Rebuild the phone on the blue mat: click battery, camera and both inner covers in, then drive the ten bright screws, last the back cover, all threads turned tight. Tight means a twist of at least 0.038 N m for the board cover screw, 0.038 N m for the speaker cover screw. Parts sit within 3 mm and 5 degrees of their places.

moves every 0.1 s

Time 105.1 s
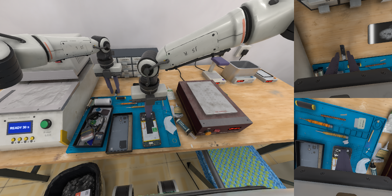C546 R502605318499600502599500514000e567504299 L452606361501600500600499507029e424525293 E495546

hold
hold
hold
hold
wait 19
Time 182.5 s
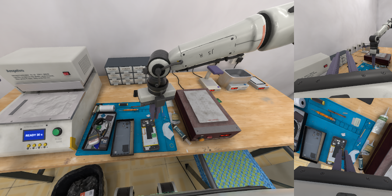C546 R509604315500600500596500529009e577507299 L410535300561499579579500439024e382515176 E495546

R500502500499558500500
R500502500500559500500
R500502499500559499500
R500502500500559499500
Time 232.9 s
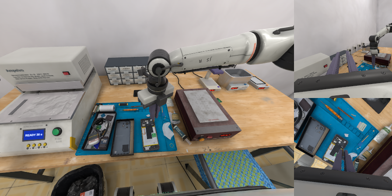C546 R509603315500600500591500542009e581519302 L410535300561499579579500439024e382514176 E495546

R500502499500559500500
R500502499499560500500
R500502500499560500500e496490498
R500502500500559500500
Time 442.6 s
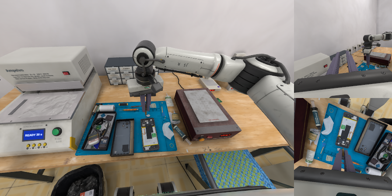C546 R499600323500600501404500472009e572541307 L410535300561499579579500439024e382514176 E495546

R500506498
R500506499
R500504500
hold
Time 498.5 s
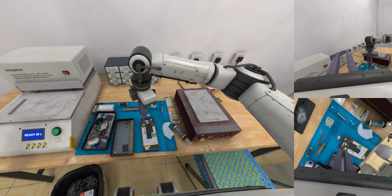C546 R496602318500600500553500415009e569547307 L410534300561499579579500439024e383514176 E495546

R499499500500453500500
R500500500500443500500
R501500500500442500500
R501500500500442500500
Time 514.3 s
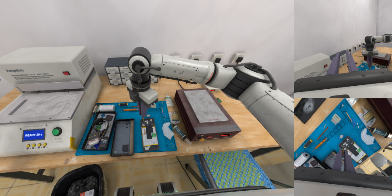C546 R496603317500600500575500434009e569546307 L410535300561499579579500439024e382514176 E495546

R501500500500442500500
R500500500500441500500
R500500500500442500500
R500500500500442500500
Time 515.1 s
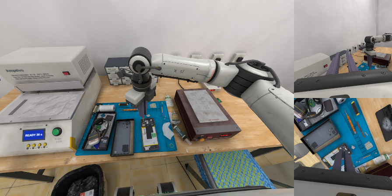C546 R496603318500600500549500587009e570544307 L410535300561499579579500439024e382514176 E495546

R500500500500442500500
R500500500500442500500
R500500500500441500500
R500500500500441500500
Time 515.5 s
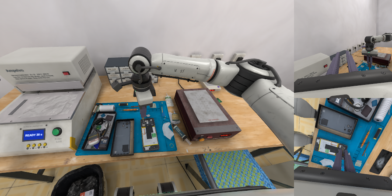C546 R496603318500600500463500593009e570544307 L410535300561499579579500439024e382514176 E495546

R500500501500442500500
R500500501500442500500
R500500500500442500500
R499500500500441500500
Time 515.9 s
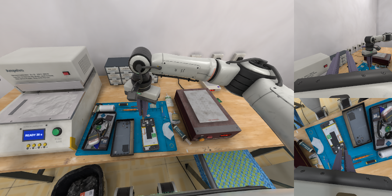C546 R496603318500600500405500530009e570543307 L410535300561499579579500439024e382514176 E495546

R499500500500441499500
R499499500500442499500
R500500499500446500500
R500502499500466500500
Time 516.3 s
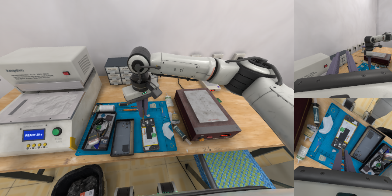C546 R496603318500600500411500455009e570542307 L410535300561499579579500439024e382514176 E495546

R501503499500492500500
R501502500500523500500
R501502500500547500500
R501502500500557500500
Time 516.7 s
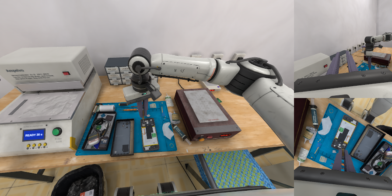C546 R496603318500600500405500469009e570543307 L410535300561499579579500439024e382514176 E495546

R501502500500559500500
R501502500500560500500
R501502500500560500500
R501502500500560500500
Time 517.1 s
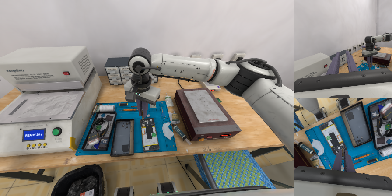C546 R496603318500600500416500555009e570543307 L410535300561499579579500439024e382514176 E495546

R501502500500560500500
R501502500500560500500
R501502500500560500500
R500502500500559500500
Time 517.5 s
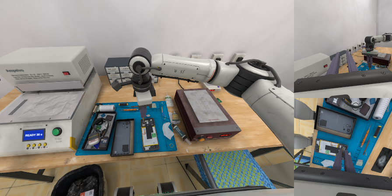C546 R496603318500600500490500600009e570544307 L410535300561499579579500439024e382514176 E495546

R500502500500559500500
R500502500500560500500
R500502499500560500500
R500502499500560500500
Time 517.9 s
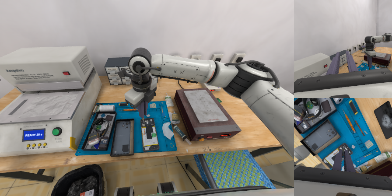C546 R496603318500600500571500570009e570545307 L410535300561499579579500439024e382514176 E495546

R500502499500560500500
R500502500499560500500
R500502500499559500500
R500502500500559500500
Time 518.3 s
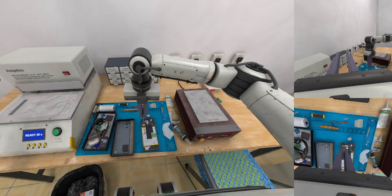C546 R496603318500600500599500489009e570546307 L410535300561499579579500439024e382514176 E495546

R500502499500560500500
R500502500500560500500
R500502500499556500500
R500501500499535500500
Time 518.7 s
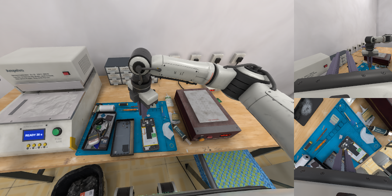C546 R496603318500600500556501417009e570547307 L410535300561499579579500439024e382514176 E495546

R500501500500513500500
hold
hold
R500500500
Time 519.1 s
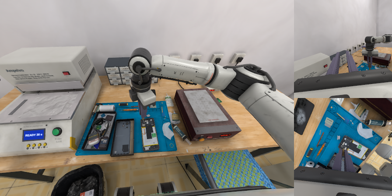C546 R496603318500600500546501411009e570547307 L410535300561499579579500439024e382514176 E495546

R499498500500496500500
R499498500500475500500
R500499500500454500500
R501500500500444500500
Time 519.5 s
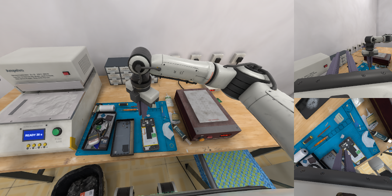C546 R496603317500600500575500434009e569547307 L410535300561499579579500439024e382514176 E495546

R501500501500442500500
R500500500500442500500
R500500500500442500500
R500500500500441500500
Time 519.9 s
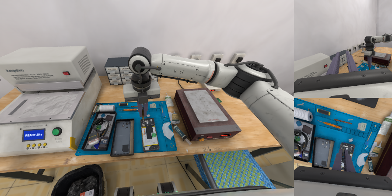C546 R496603318500600500599500516009e570545307 L410535300561499579579500439024e382514176 E495546

R500500500500441500500
R500500500500442500500
R500500501500442500500
R501500501500441500500
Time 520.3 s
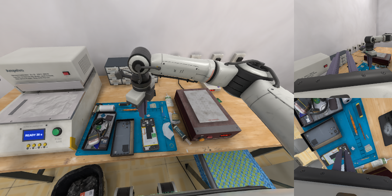C546 R496603318500600500539500592009e570544307 L410535300561499579579500439024e382514176 E495546

R501500500500441500500
R500500500500442500500
R500500500500442500500
R500500501500442500500
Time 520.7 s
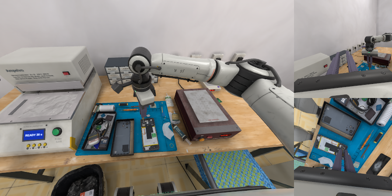C546 R496603318500600500463500593009e570544307 L410535300561499579579500439024e382514176 E495546

R500500501500442500500
R500500500500441500500
R500500500500441500500
R499500500500442500500
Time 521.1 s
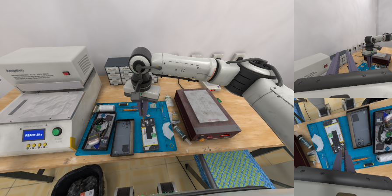C546 R496603318500600500402500519009e570543307 L410535300561499579579500439024e382514176 E495546

R499500500500442500500
R499500500500441499500
R500500500500445499500
R500501499500467500500
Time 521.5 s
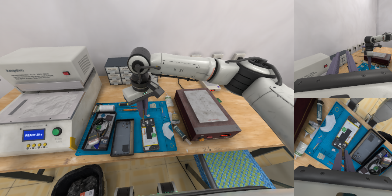C546 R496603318500600500419500441009e570543307 L410535300561499579579500439024e382514176 E495546

R501502499500493500500
R501502499500523500500
R501502500500546500500
R501502500500557500500
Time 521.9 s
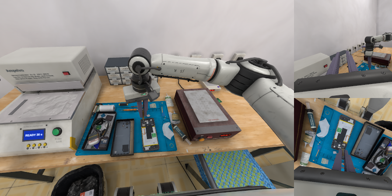C546 R496604318500600500402500480009e570543307 L410535300561499579579500439024e382514176 E495546

R501502500500559500500
R501502500500559500500
R501502500500559500500
R501502500499560500500
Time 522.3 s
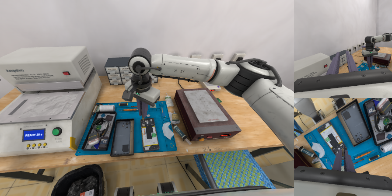C546 R496603318500600500423500564009e570543307 L410535300561499579579500439024e382514176 E495546

R501502500499560500500
R501502500500559500500
R501502500500559500500
R501502500500560500500
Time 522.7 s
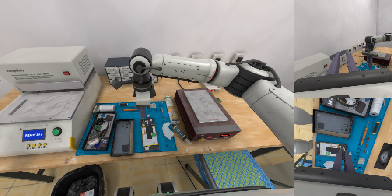C546 R496604318499600500501500600009e570544307 L410535300561499579579500439024e382514176 E495546

R500502500500560499500
R500502500500559499500
R500502499500559500500
R501502499500559500500
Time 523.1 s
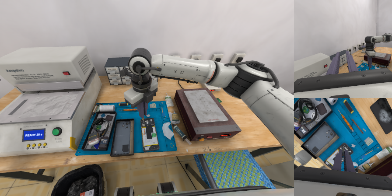C546 R496604318500600500578500562009e570545307 L410535300561499579579500439024e382514176 E495546

R500502499499559500500
R500501500499560500500
R500501500500560500500
R500502500500559500500
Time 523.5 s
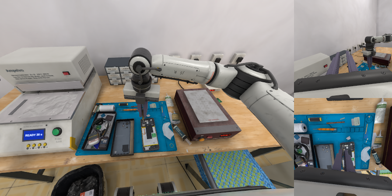C546 R496603317500600500597500477009e570546307 L410535300561499579579500439024e382514176 E495546

R500501500500558500500
R500501500499559500500
R500501500499555500500
R500501500500534500500
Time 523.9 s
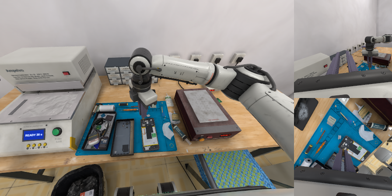C546 R496604318499600500550501413009e570547307 L410535300561499579579500439024e382514176 E495546

hold
hold
hold
R499500500
R499498500500496500500
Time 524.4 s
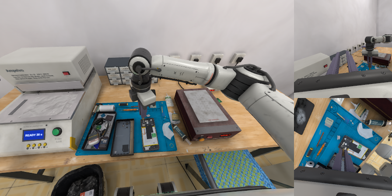C546 R496604318500600500547501412009e570547307 L410535300561499579579500439024e382514176 E495546

R499498500500476500500
R500499500500454500500
R501500500500444500500
R501500501500442500500
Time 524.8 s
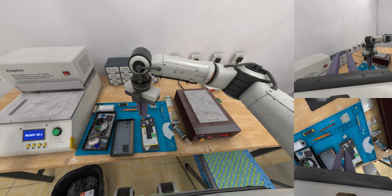C546 R496603317500600500592500462009e570546307 L410535300561499579579500439024e382514176 E495546

R500500500500441500500
R500500500500441500500
R500500500500442500500
R500500500500442500500
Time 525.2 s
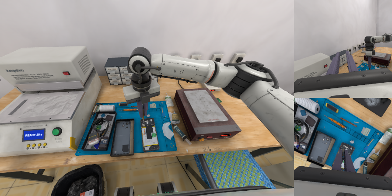C546 R496603318500600500588500548009e570545307 L410535300561499579579500439024e382514176 E495546

R500500500500441500500
R500499501500441500500
R500499501500442500500
R501500500500442500500
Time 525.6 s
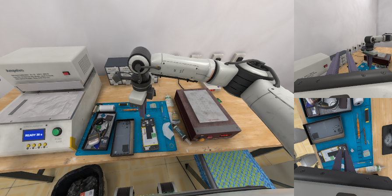C546 R496603318500600500518500598009e569544307 L410535300561499579579500439024e382514176 E495546

R501501500500442500500
R500500501500442500500
R500500501500441500500
R500500500500441500500
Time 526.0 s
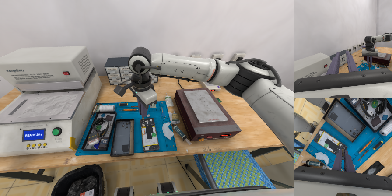C546 R496603318500600500443500582009e570544307 L410535300561499579579500439024e382514176 E495546

R500500500500442500500
R499500500500442500500
R499500500500442500500
R499500500500441500500
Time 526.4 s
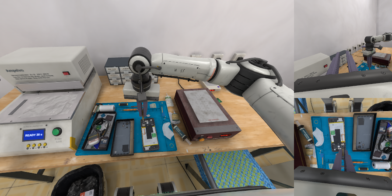C546 R496603318500600500400500497009e570543307 L410535300561499579579500439024e382514176 E495546

R500500500500441499500
R500500500500446499500
R500501499500467500500
R500503499500492500500
